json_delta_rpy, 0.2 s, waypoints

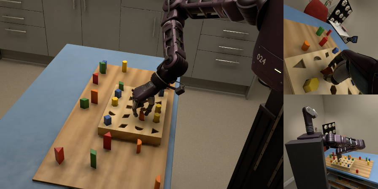R 370 -215 66, 4 -1 -100, 100 -5 4, 14, tips 13 20 104, 13 55 106, 6 38 54, -8 34 48, -18 35 43. Base. Camera 676 475 675, -33 -75 -58, -93 35 8

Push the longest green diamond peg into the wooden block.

{"arm": {"position": {"x": 0.0, "y": 0.4, "z": 2.7}, "rotation": {"roll": -0.1, "pitch": 0.3, "yaw": 0.0}, "grip": 0.25, "thumb": {"thumb_x": 0.0, "thumb_y": -3.0, "thumb_z": 0.0}, "index": {"index_x": -1.0, "index_y": 8.0, "index_z": 0.0}, "middle": {"middle_x": 0.0, "middle_y": -2.0, "middle_z": 6.0}, "ring": {"ring_x": 0.0, "ring_y": 0.0, "ring_z": 6.0}, "little": {"little_x": 0.0, "little_y": -1.0, "little_z": 3.8}}}
